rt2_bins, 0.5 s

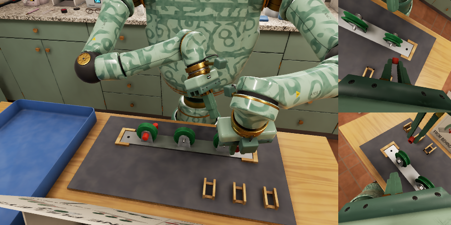R 345 73 86, 40 42 -81, 87 -45 20, 0. L 472 136 85, -32 0 -95, -20 98 7, 16. Base. Camera 894 58 522, -76 -16 -62, -19 98 -2

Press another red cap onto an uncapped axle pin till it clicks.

0 138 150 102 145 82 154 255 118 108 103 101 172 89 255 128 128 128
